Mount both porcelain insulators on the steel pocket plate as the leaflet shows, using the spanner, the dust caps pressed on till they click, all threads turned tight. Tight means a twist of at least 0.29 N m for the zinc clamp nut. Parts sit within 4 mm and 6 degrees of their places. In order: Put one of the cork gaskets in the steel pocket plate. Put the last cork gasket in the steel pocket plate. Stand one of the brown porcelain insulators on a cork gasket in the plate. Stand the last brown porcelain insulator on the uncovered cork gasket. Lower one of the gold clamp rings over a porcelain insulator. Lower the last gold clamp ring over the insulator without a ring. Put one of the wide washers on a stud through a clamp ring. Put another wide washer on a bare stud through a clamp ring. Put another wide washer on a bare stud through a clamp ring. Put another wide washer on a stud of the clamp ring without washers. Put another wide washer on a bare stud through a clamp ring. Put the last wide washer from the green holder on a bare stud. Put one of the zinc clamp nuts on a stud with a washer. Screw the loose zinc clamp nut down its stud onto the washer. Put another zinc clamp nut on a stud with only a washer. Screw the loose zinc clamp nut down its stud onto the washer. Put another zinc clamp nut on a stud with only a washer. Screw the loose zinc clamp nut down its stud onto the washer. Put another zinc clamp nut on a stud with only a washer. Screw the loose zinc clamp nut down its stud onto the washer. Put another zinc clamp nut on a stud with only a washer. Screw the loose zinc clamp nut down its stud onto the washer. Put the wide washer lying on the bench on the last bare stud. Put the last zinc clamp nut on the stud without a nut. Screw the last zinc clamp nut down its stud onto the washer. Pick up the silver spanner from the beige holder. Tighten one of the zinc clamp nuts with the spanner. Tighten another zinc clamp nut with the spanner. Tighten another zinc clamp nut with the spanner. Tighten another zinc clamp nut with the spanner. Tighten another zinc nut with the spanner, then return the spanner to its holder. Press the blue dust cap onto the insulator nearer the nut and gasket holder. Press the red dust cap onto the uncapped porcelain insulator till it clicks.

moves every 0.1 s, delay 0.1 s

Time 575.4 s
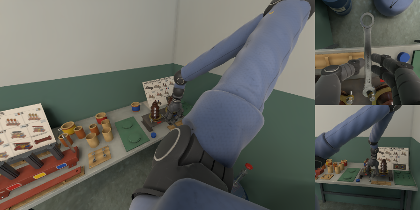C533 R528641406491599495410489457011t500484676i515516677m485519677e605483360 E432532

R495498500500503500500
R495498500
R496498501
R496498502
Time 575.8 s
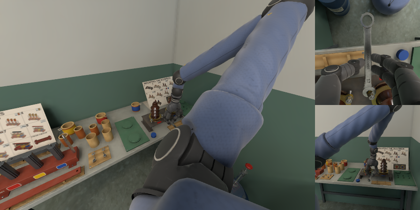C533 R526640407491599495410489459011t500484676i515516677m485519677e605484361 E432532

R497499502
R497499502
R496498502
R496498503
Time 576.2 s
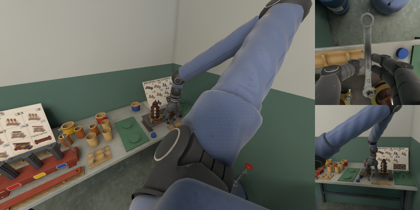C533 R525641408491599495410489459011t500484676i515516677m485519677e604484362 E432532

R495499503
R495499503
R497498502
hold
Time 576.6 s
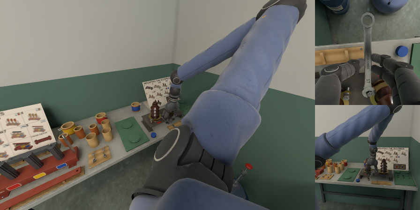C533 R524641410491599495410489459011t500484676i515516677m485519677e603485364 E432532

hold
hold
hold
hold
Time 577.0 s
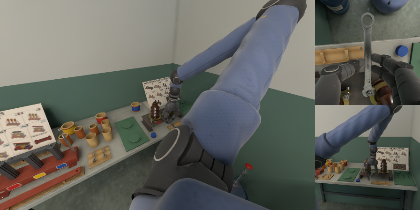C533 R524641410491599495410490459011t500484676i515516677m485519677e603485364 E432532

R500498500
hold
hold
R500498499
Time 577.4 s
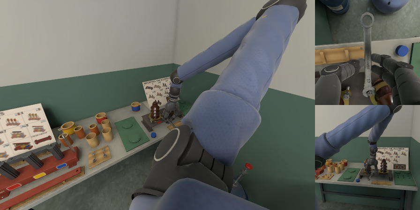C533 R524641410491599495410489459011t500484676i515516677m485519677e603485364 E432532

hold
R496498497500505500500
R490498494500513500500
R487498493501517500500
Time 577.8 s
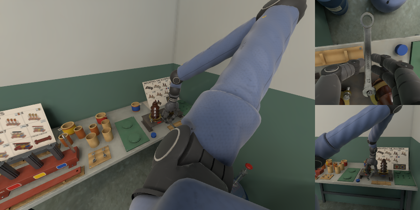C533 R522640409490599496406490467011t500484676i515516677m485519677e603486364 E432532

R486499493501518500500
R486499494500518500500
R486498495499517501500
R485498496500518501500t500527486i500480492
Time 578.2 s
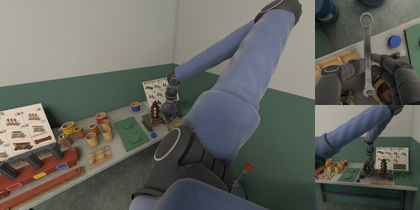C533 R516640407489599499401489494011t500484676i515516677m485519677e604488366 E432532

R485499497500518500500
R485499498500518500500
R485499499500518500500
R484498500500518500500
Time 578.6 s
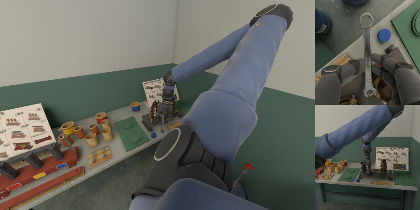C533 R509641406490599502403489521011t500484676i515516677m485519677e602492371 E432532

R485498501500518500500
R485499502500518500500
R486499503500517500500
R490498502500513500500
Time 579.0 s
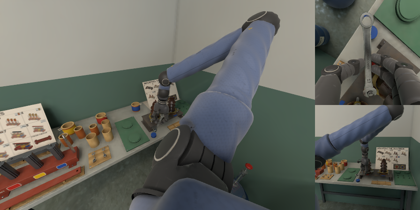C533 R502641407491599505412490547011t500484676i515516677m485519677e598495376 E432532

R496498500
hold
hold
R500498499
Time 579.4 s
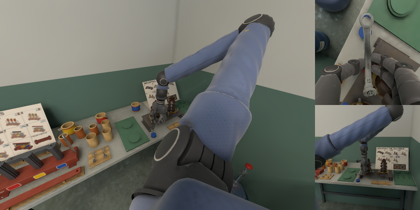C533 R501640408491599505415490551011t500484676i515516677m485520677e598496377 E432532

hold
hold
R501498497500499500500
R502498495500498500500
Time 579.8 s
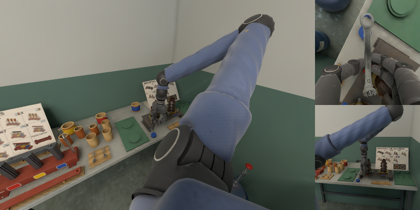C533 R502641407491599505414490550011t500484676i515516677m485519677e598496377 E432532

R501498488
R502498483500497500500
R514498484501485500500
R528498489501472500500
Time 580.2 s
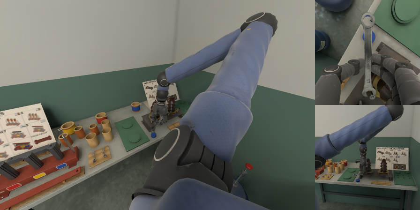C533 R504641402491599505409490540011t500484676i515517677m485519677e600494373 E432532

R536498495500466501500
R536497501499465501500
R536498506500464500500e510491481
R534498511501465500500
